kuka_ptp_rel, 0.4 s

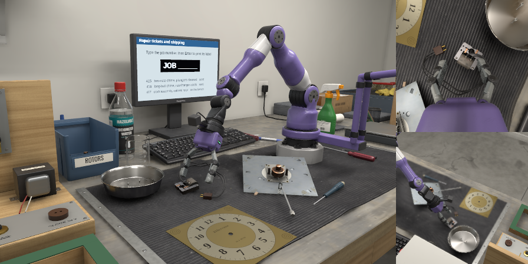R joints 8 36 105 -15 8 -24, 441 9 32, 53 19 -83, 38 -92 3, 62. Camera 901 606 315, -60 -77 -22, -79 61 1

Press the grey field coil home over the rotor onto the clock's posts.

PTP_REL {A1 -5.24, A2 2.86, A3 -11.67, A4 8.45, A5 17.96, A6 15.25}
